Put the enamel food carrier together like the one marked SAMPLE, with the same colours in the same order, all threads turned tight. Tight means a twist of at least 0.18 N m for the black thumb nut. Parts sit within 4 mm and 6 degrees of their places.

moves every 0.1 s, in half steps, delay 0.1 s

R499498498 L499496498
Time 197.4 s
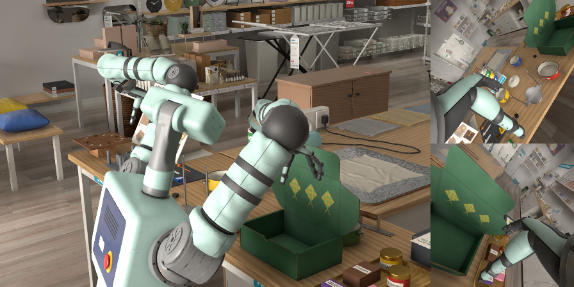C517 R550634613500600500594500535081t513490603i518589604m503590605e531577530 L442618715500600500406500465081t513510603i518411604m503411605e473577664

R504498484
R516496463e523514467
R533496436e532520440
R548498411
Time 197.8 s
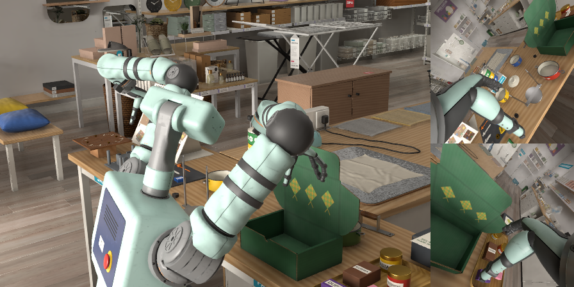C517 R553634608500600500594500535081t513490603i518589604m503590605e533578527 L442618715500600500406500465081t513510603i518411604m503411605e473577664

R551498397
R554496392
R554496392
R556498393e504546402
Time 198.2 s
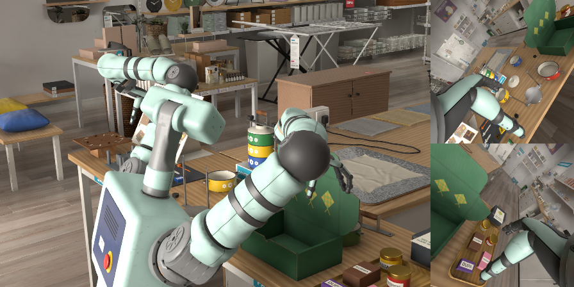C517 R565634586500600501594500535081t513490603i518589604m503590605e536583505 L442618715500600500406500465081t513510603i518411604m503411605e473577664

R556498395
R552498400
R541496420
R526496445
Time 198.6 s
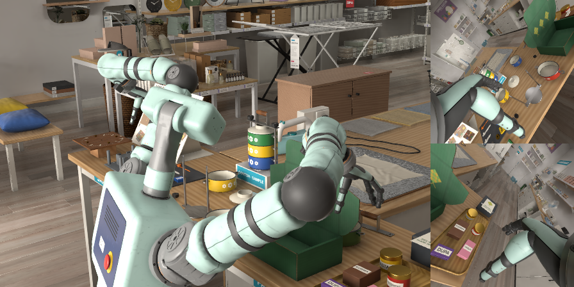C517 R577634564500600501594500535081t513490603i518589604m503590605e535593484 L442618715500600500406500465081t513510603i518411604m503411605e473577664

R514496470
R503498488
R499498498
hold
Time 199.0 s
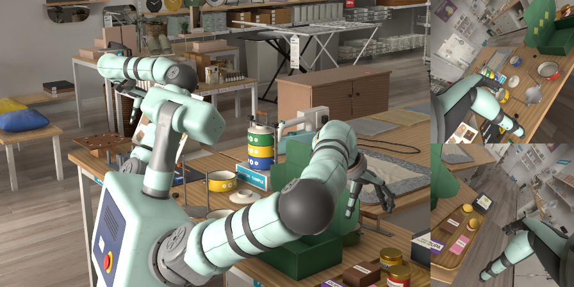C517 R580634558500600500594500535081t513490603i518589604m503590605e533596478 L442618715500600500406500465081t513510603i518411604m503411605e473577664

hold
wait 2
R497494497
hold
hold
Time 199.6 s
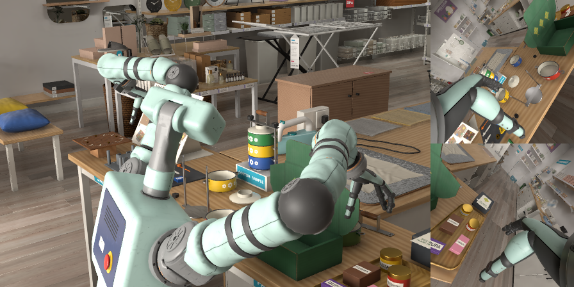C517 R580634558500600500594500535081t513490603i518589604m503590605e533596479 L442618715500600500406500465081t513510603i518411604m503411605e473577664

hold
R496490499 L497492497
R494474499500500498500e506494500 L493478496500500498500e499482498
R493456496e507482498 L493460496e497464497
R493444494500500498500e504468501 L493448496e497456495
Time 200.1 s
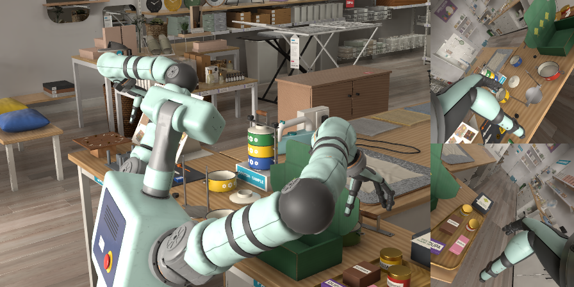C517 R579631558500600500594500535081t513490603i518589604m503590605e534596478 L442616715500600500406500465081t513510603i518411604m503411605e472576664

R495446497e503466505 L495446497e500460494
R500454500e503468505 L498452500e501464494
R504460501e501468504 L502458500e503466497
R502464500e499468504 L504462501e502468499
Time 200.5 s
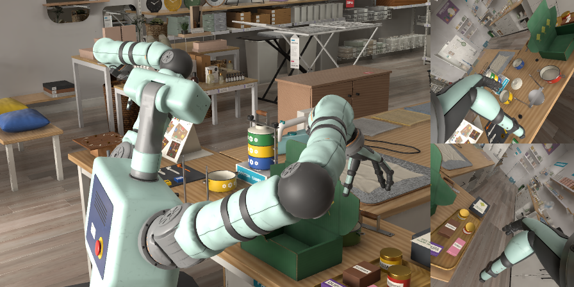C517 R578620557501600500594499535081t513490603i518589604m503590605e534588478 L440605714501600500406501465081t513510603i518411604m503411605e470565662

R500466500e501470504 L502464500e502470499
R500468500e503472505 L500464498e504472499
R500478498e503476503 L500472498e508476500
R502492499500500502500e507492504 L502488500e510490502
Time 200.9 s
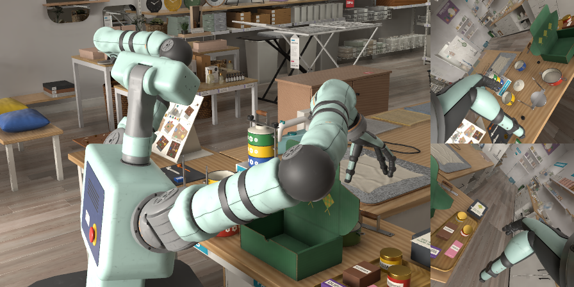C517 R579612558501600500594499535081t513490603i518589604m503590605e533581479 L441597715501600500406501465081t513510603i518411604m503411605e470558662

R502500500 L502498500500500502500e508502502
hold
hold
hold
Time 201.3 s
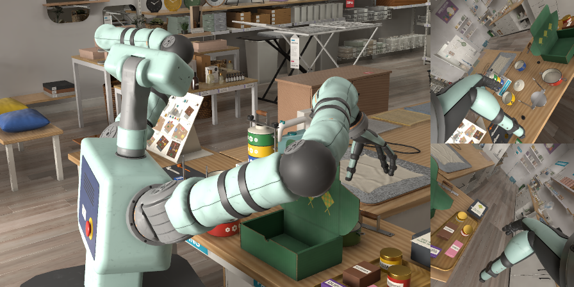C517 R580612558500600500594500535081t513490603i518589604m503590605e534580479 L442596715500600500406499465081t513510603i518411604m503411605e472557662

hold
L495496497 B500504500
B499512499
B498520498
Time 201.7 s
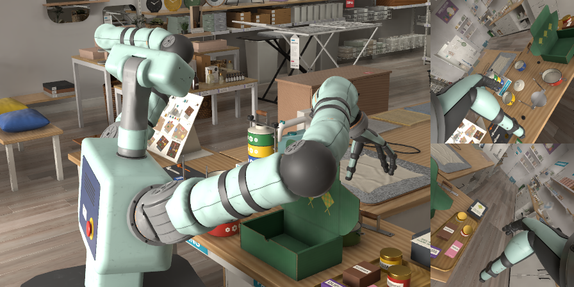C517 R579612558500600500594500535081t513490603i518589604m503590605e534580480 L442596715500600500406500465081t513510603i518411604m503411605e471557663

B498527497
B497535497
B497542497
B496548496
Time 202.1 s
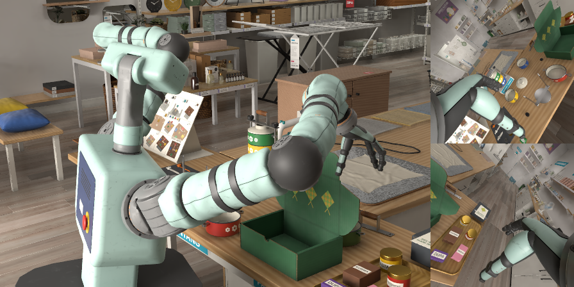C517 R575612568500600500594500534081t513490603i518589604m503590605e528580490 L438596726500600500406500466081t513510603i518411604m503411605e467557673

B496554495
B496558494
B495562494
B495565494
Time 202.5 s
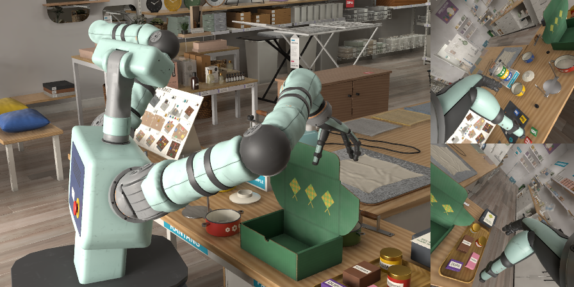C517 R565612587500600500594500533081t513490603i518589604m503590605e517580510 L431596747500600500406500467081t513510603i518411604m503411605e459557694

B495568494
B495569494
B495569494
B495568494
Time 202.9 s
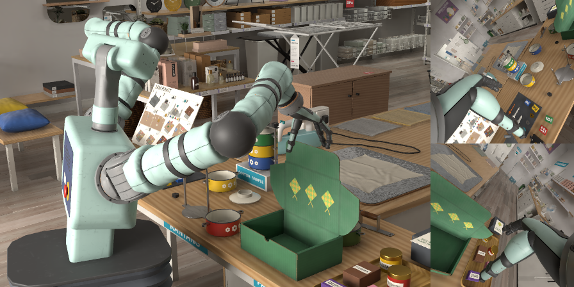C517 R552612612500600500595500531081t513490603i518589604m503590605e504580536 L421596775500600500405500469081t513510603i518411604m503411605e449557721

B495566494
B495563495
B495560495
B496555495
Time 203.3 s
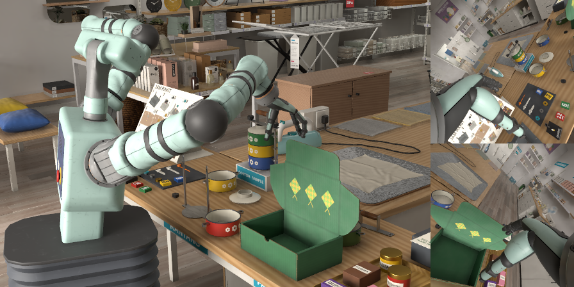C517 R541612638500600500596500529081t513490603i518589604m503590605e491580562 L413596803500600500404500471081t513510603i518411604m503411605e439557748

B496550495
B497544496
B497537497
B498530498
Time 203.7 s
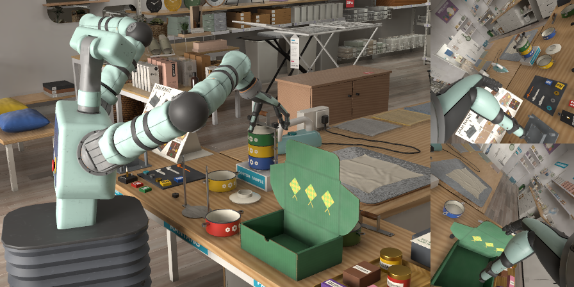C517 R532611657500600500596500528081t513490603i518589604m503590605e481580581 L406596824500600500404500472081t513510603i518411604m503411605e432557768

B498523498
B499515498
hold
hold
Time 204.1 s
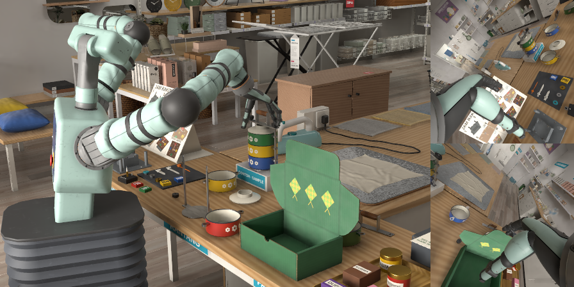C517 R528611666500600500596500527081t513490603i518589604m503590605e477580591 L404596834500600500404500473081t513510603i518411604m503411605e429556778

hold
hold
hold
hold
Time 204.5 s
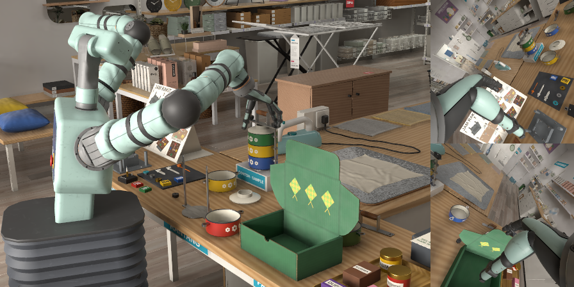C517 R529612665500600500596500527081t513490603i518589604m503590605e477580591 L404596833500600500404500473081t513510603i518411604m503411605e429557778

hold
hold
hold
L501488494504502507500t500499501i500501501m500502500
